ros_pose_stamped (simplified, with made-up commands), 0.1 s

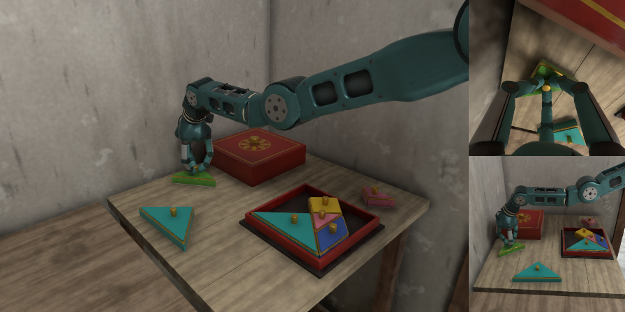R 646 303 47, 0 1 -100, -95 -31 -1, 12, tips 0 -15 153, 11 6 154, -13 8 153. Base. Camera -234 417 489, 88 -23 -42, -27 -96 -3
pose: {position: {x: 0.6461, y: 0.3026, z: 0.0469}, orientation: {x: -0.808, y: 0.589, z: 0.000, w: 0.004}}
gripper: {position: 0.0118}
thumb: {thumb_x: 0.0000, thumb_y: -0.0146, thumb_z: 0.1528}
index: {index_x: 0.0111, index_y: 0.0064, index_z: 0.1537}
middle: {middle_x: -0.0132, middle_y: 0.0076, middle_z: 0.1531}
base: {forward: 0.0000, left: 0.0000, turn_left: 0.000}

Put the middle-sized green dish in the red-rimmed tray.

pose: {position: {x: 0.6461, y: 0.3026, z: 0.0465}, orientation: {x: -0.808, y: 0.589, z: 0.000, w: 0.003}}
gripper: {position: 0.0000}
thumb: {thumb_x: 0.0000, thumb_y: -0.0087, thumb_z: 0.1488}
index: {index_x: 0.0017, index_y: 0.0010, index_z: 0.1471}
middle: {middle_x: -0.0048, middle_y: 0.0022, middle_z: 0.1475}
